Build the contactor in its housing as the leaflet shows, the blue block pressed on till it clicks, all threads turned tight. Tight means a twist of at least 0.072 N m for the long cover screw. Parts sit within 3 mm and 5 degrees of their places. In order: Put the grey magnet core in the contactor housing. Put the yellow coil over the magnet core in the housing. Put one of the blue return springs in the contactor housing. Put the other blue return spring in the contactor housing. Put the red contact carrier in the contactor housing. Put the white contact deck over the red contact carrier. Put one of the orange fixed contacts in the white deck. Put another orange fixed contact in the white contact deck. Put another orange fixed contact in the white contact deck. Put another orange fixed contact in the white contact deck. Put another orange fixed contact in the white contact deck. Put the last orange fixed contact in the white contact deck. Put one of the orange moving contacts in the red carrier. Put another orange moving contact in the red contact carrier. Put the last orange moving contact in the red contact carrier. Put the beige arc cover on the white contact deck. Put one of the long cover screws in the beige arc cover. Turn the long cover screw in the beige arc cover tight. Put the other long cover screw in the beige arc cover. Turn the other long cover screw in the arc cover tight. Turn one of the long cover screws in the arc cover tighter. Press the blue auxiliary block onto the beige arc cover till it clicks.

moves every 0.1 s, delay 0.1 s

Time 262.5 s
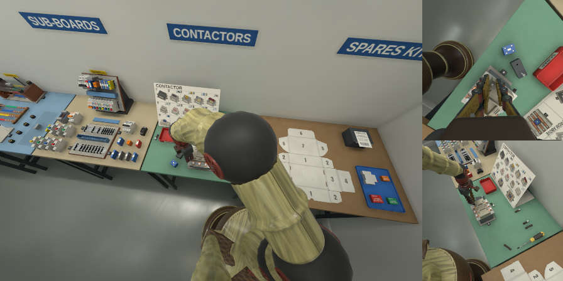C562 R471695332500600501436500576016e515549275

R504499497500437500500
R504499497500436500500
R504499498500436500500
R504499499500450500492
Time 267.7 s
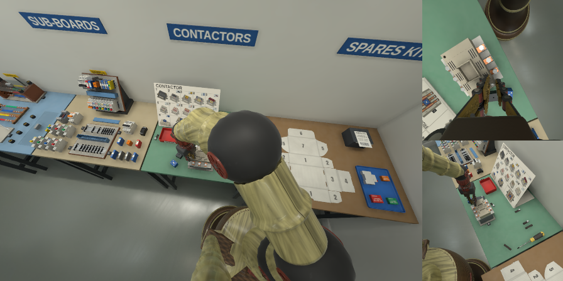C562 R474695332499600500444500417015e516548275

R501498502501439500500
R501498503501437500500
R500498502500437500500
R500498502500437500500
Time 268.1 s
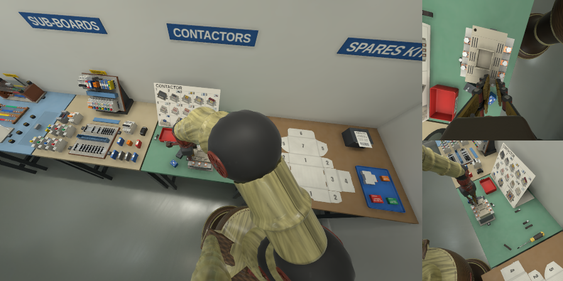C562 R474695334500600501522501402015e516548276

R499498501500436500500
R498499501500436500500
R497498501500436500500
R497499500500437500500
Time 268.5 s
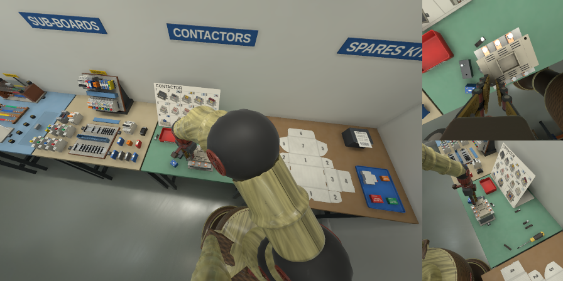C562 R473695335500600500589500455015e516549277

R497498499501437500500
R497498498501437500500
R497498497500436500500
R497498497500436500500
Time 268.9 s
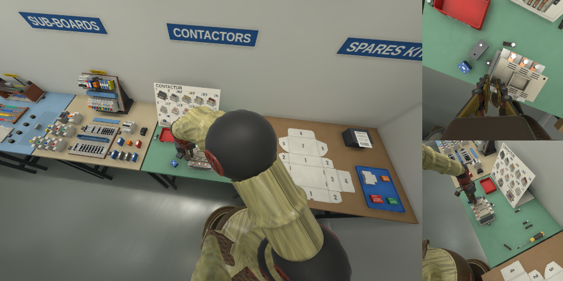C562 R472695335500600501592500539015e515549276

R497498497500437500500
R498498496500437500500
R499498495500437500500
R500498495500436500500
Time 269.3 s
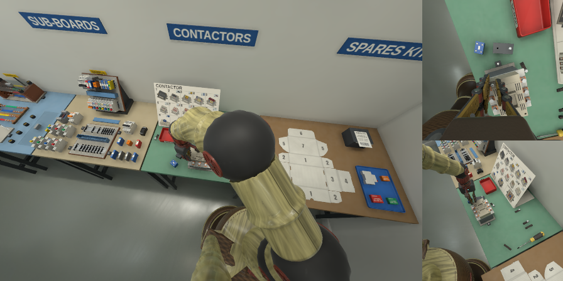C562 R470695334500600500529500596015e515549276

R501498495500436500500
R502499495500437500500
R503499495500437500500
R503498496500437500500
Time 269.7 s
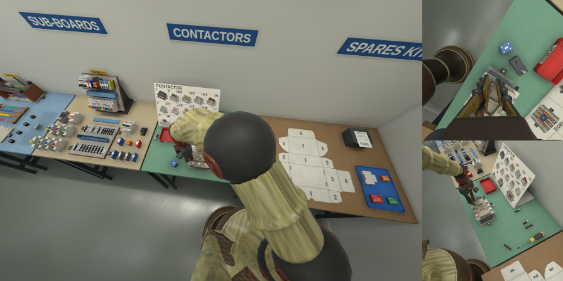C562 R471695332500600500445500583015e515549276

R504498497500436500500
R504499497500436500500
R505499498500437500500
R504499498500441500492
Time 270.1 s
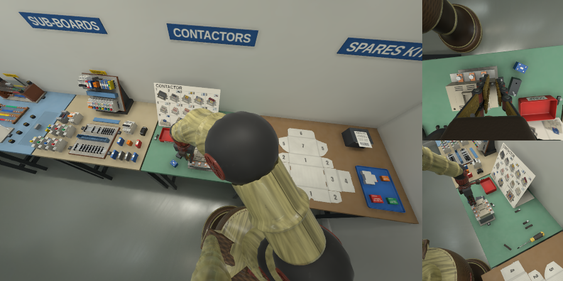C562 R472695332500600500401500510015e515548275

R503499499500461500500
R501499499500483500500
hold
hold
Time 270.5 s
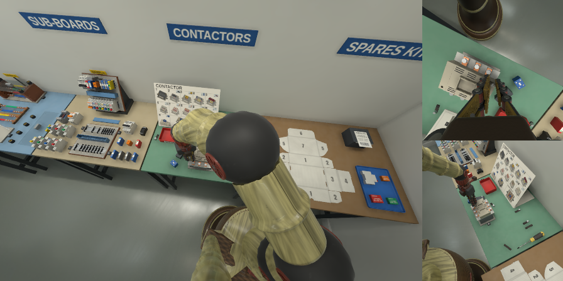C562 R473695332500600501406500465011e515548275

hold
R500498498500504501500
R499498498500525501500
R498498498500547500500
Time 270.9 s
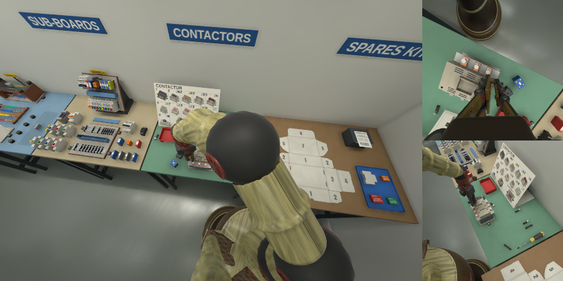C562 R473695332500600500405500469008e516548275

R497498499500560500500
R497498499500563500500
R497498500500564500500
R497498501500564500500
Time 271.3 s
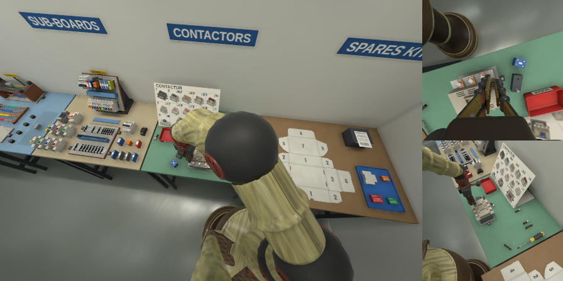C562 R471695332500600501412500548008e515549275

R498498501500563500500
R498498502501563500500
R499498502501564500500
R500498503500564501500
